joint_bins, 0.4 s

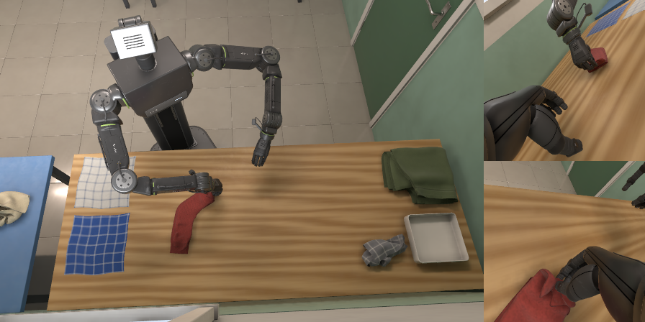R joints 73 21 -98 86 81 -60 -25, 471 -14 823, 1 -35 -94, -2 94 -35, 0, tips 14 36 103, 18 48 106, 4 46 104, -10 42 102, -23 43 92. L joints 35 69 -49 109 91 -43 -30, 475 241 902, 8 -12 -99, -57 81 -14, 52, tips 12 -7 105, 18 -71 105, 3 -72 105, -11 -72 102, -23 -72 92. Torso joints 739. Base. Camera 909 -119 2217, -32 20 -92, 54 84 0

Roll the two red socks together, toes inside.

112 155 141 136 154 161 88 0 128 128 128 128 128 128 128 128 128 128 128 128 128 128 128 128 128 128 128 128 128 128 166 128 128 128 128 128 128 128 128 128 128 128 128 128 128 128 128 128 128 128
